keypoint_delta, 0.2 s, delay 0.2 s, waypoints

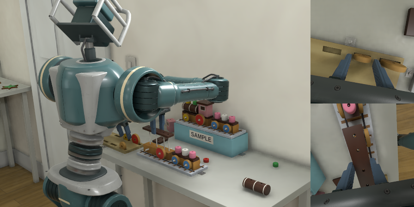R -26 637 1740, -1 100 2, -74 0 -67, 35. L -182 724 1928, 20 97 17, 67 0 -74, 48. Base. Camera 762, -2 29 96, 100 6 0

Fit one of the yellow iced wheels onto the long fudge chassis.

R499549502499501493506500499 L500507501495500503503500494 B500500500
